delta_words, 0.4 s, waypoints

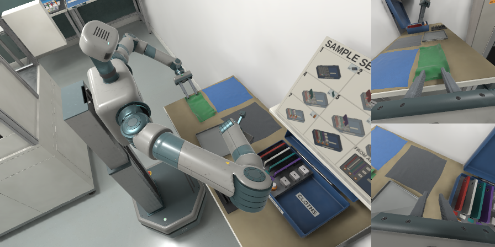R 139 968 645, 36 86 35, 70 0 -72, 38. L -149 1060 1112, 37 46 -81, -91 0 -41, 51. Base. Camera 1078, -14 77 63, 98 18 0

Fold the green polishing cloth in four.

R right 0 L left 1 up 8 near 1 tipaway 1 tipleft 1 close 6
